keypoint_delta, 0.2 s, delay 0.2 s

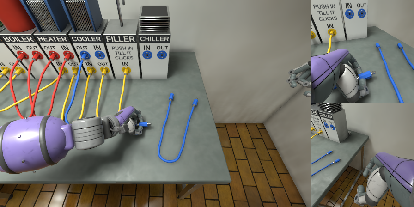R 403 310 282, -42 87 -26, -17 20 96, 16, tips 17 25 107, 17 68 108, 6 43 74, -10 40 66. L -49 486 274, 53 85 1, 0 1 -100, 2, tips 18 -34 106, 18 -58 109, 7 -43 65, -10 -42 56. Base. Head 0 52. Camera 501, 0 79 62, 100 0 0

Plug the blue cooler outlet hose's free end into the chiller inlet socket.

R500500500499501504501499495t500500500i500500500m500500500r500500500 L467436500490502560482497550t503475483i506527479m500499498r500500500 B500500500 E501500
